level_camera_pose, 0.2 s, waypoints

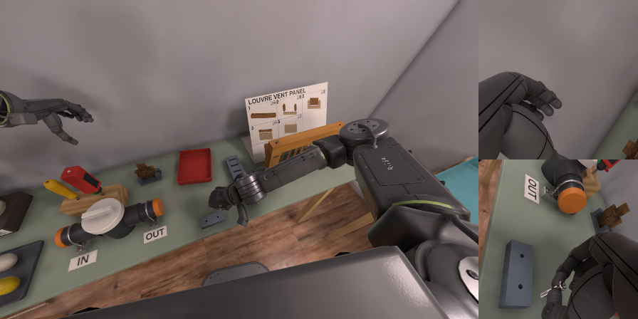R -65 553 213, 0 100 5, -98 0 18, 0, tips 15 30 90, 17 44 92, 6 37 60, -8 34 53, -18 33 48. L -415 282 319, 0 99 14, 0 14 -99, 63, tips 13 -2 104, 18 -77 105, 4 -77 105, -11 -77 102, -23 -76 91. Base. Head -10 52. Camera 1432, 0 79 61, 100 0 0
R484638303500600505402500518000t500500500i500500500m500500500r500500500l500500500 L396570330500599514500514401063t500500500i500500500m500500500r500500500l500500500 B500500500 E500500

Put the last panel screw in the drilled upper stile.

R495629310500600505402499522000t500502499i500498499m500500501r500500501 Lt501501500l500498499
